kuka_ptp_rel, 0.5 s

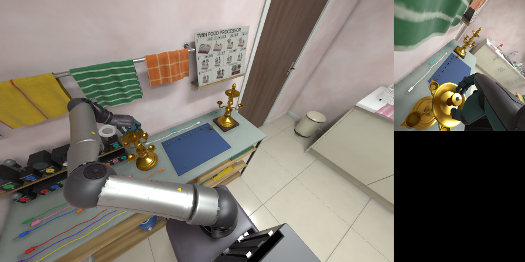R joints -57 63 -71 58 20 93 93, 595 170 1138, -1 0 -100, -2 -100 0, 40, tips 14 19 124, 23 74 125, 7 74 125, -10 40 63, -22 40 56. Torso joints 770. Base. Camera 11 115 1654, 58 -35 -74, -52 -86 0

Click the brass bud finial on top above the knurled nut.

PTP_REL {A1 0.43, A2 -4.26, A3 -1.58, A4 2.53, A5 -2.89, A6 -2.13, A7 -6.52}
GRIP(40.0)
SET_thumb({thumb_x 1.1, thumb_y 0.6, thumb_z 0.0})
SET_ring({ring_x 0.1, ring_y 0.4, ring_z 2.6})
SET_little({little_x 0.1, little_y 0.0, little_z 1.0})
